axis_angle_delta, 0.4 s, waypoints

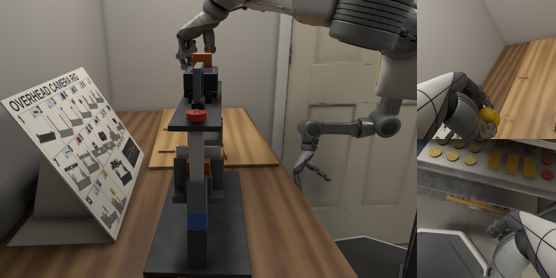R 299 -21 556, -62 1 -78, 73 36 -58, 104, tips 9 -10 133, 25 112 135, 7 113 135, -11 113 131. L 515 487 1063, 0 0 -100, -100 -2 0, 21, tips 15 -31 134, 25 -69 135, 6 -69 135, -11 -46 60. Base. Camera 7 1220 1177, 51 -79 -33, -84 -54 0

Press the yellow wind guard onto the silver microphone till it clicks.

right position: 0.0 0.0 0.0; rotation: -0.85 -0.47 0.24 0.1; thumb: 0.0 0.0 0.0; index: 0.0 0.0 0.0; ring: 0.0 0.0 0.0
left position: -8.1 10.1 7.3; rotation: -0.08 1.00 0.02 0.8; gripper: 0.7; thumb: 0.0 -1.9 -0.6; index: -0.1 1.0 -0.3; middle: 0.0 0.9 -0.4; ring: 0.0 0.1 0.1
base: 0.0 0.0 0.0
